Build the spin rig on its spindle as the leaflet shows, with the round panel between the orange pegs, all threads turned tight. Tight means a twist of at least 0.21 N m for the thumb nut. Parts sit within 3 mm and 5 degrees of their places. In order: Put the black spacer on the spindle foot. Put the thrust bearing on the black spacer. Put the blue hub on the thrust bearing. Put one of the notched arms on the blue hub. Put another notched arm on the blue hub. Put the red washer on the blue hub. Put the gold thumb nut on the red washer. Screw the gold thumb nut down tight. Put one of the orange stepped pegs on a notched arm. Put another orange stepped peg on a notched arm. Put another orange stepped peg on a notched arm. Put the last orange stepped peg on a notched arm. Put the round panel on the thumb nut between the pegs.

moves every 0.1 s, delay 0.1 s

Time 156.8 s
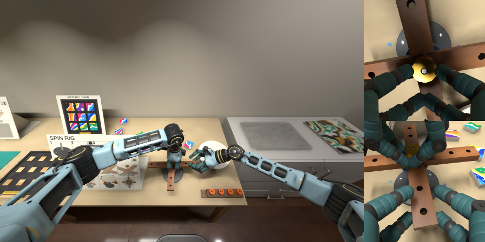C543 R517648327419557510513500599022t519481631i519519631m481520631r481480631e610592267 L494646324500600500538500593023t519519630i519480630m481495626r481505626e426586290 E500543

L491501490500573500500
L490501492499573501500
L489501494499572501500
L489501496499565500500
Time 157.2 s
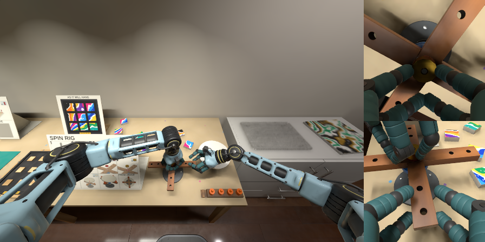C543 R517648327419557510513500599022t519481631i519519631m481520631r481480631e610592267 L492646322500600501589500546023t519519630i519480630m481495626r481505626e423583291 E500543

L490501498499554500500
L493501499499535500500
hold
L498501499500507500500
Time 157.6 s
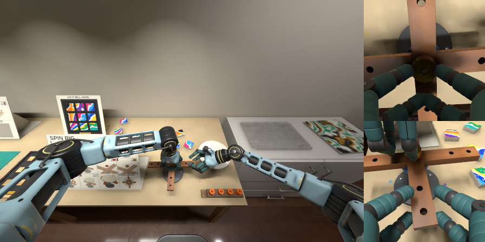C543 R517648327419557510513500599022t519481631i519519631m481520631r481480631e610592267 L489646321500600500600500491023t519519630i519480630m481495626r481505626e420580291 E500543

hold
hold
hold
L497501500500510500500
L496501500499521500500
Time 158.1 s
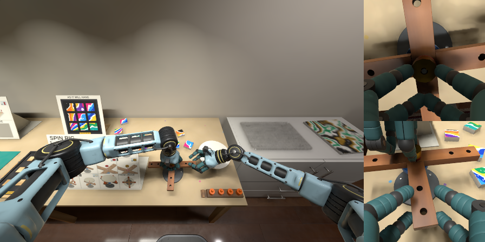C543 R517647327419557510513500599022t519481631i519519631m481520631r481480631e610592267 L489646321500600501599500488023t519519630i519480630m481495626r481505626e420579291 E500543

L494501501499529500500
L494501501499531500500
L496501501500523500500
L497501500
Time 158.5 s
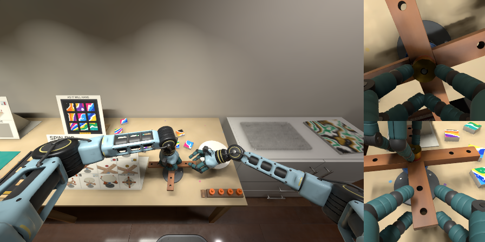C543 R517647327419557510513500599022t519481631i519519631m481520631r481480631e610592267 L488646322500600500591500459023t519519630i519480630m481495626r481505626e419578291 E500543

L498501500500506500500
hold
L499501499i501537479
hold
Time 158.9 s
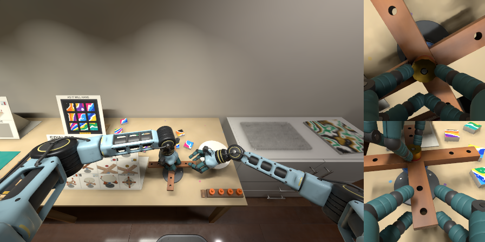C543 R517647327419557510513500599022t519481631i519519631m481520631r481480631e610592267 L487646322500600501587500451022t519519630i519480630m481495626r481505626e418578291 E500543

L499501500500505500500
L497501501500515500500
L496501502500525501500
L495501502500531501500
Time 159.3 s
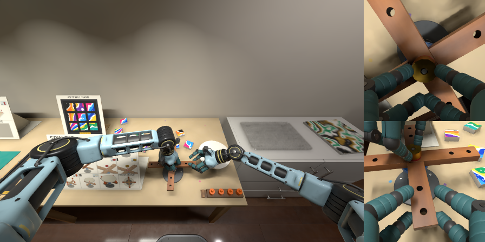C543 R517648327419557510513500599022t519481631i519519631m481520631r481480631e610592267 L487646322501600501585500447022t519519630i519480630m481495626r481505626e418577291 E500543

L496501502499528501500
L497501501499518500500
hold
L499501500500504500500
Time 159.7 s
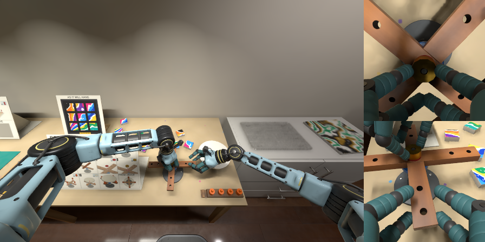C543 R517648327419557510513500599022t519481631i519519631m481520631r481480631e610592267 L486646323500600500565500424022t519519630i519480630m481495626r481505626e418576291 E500543

hold
Li501537478
Li501537478
L499501499500501500500i501537478
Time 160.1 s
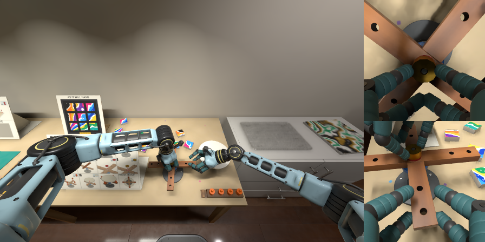C543 R517648327419557510513500599022t519481631i519519631m481520631r481480631e610592267 L486646323500600500563500422022t519519630i519480630m481495626r481505626e418576291 E500543

L499501500500507500500i501537478
L498501501500513500500t499477490i501537478
L498501502500518500500i502537478
L498501502500520500500i502537478
L498501501500515501500i502537478
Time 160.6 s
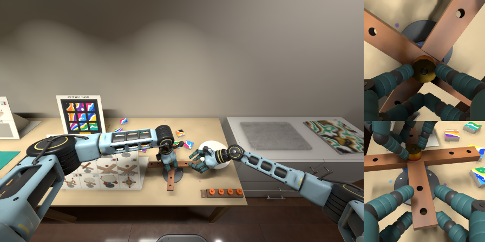C543 R517648327419557510513500599022t519481631i519519631m481520631r481480631e610592267 L486646323501600501552500414022t519519630i519480630m481495626r481505626e418575292 E500543

Li502537478
Li502537478
L499501499500502500500i502537478
Li502537478
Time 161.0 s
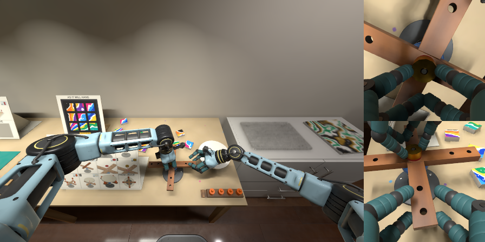C543 R517648327419557510513501599022t519481631i519519631m481520631r481480631e610592267 L485646324500600501543501410022t519519630i519480630m481495626r481505626e418575292 E500543

Li502537478
Li502537478
L499501500499504500500i502537478
L499501501499511500500i502537478
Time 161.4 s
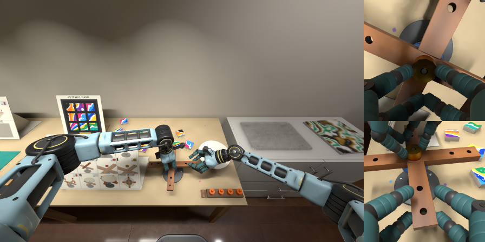C543 R517648327419557510513501599022t519481631i519519631m481520631r481480631e610592267 L485646324500600501543501410022t519519630i519480630m481495626r481505626e418575292 E500543

L499500502500517500500i502537478
L499501502500520501500i502537478
L499501502500518501500i502537478
Li502537478
